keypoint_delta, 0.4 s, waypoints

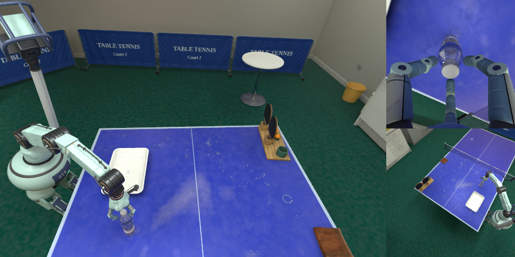R -304 982 523, 0 100 0, 22 0 -98, 51, tips 0 -33 146, 29 17 147, -29 17 147. Base. Camera 1178, 2 65 76, 100 -3 0

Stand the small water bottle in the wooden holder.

R500500500503501488498501512t500509500i492496500m508496500 B500500500
